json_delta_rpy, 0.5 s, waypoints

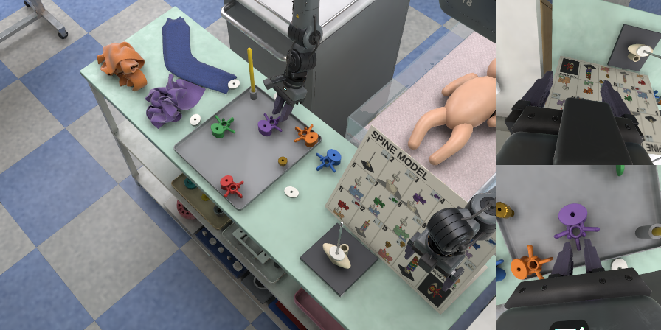R 221 -470 38, 39 -4 -92, -10 -99 0, 24. L 388 182 236, 0 0 -100, 0 -100 0, 94. Base. Camera 949 312 1504, -31 -42 -85, -73 68 -7

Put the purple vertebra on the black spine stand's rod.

{"right": {"position": {"x": -0.4, "y": -0.1, "z": -14.2}, "rotation": {"roll": -0.1, "pitch": 0.0, "yaw": 0.0}, "grip": 0.00}, "left": {"position": {"x": 0.0, "y": -0.3, "z": -0.3}}, "base": {"forward": -0.2, "left": 0.2, "turn_left": 0.0}}
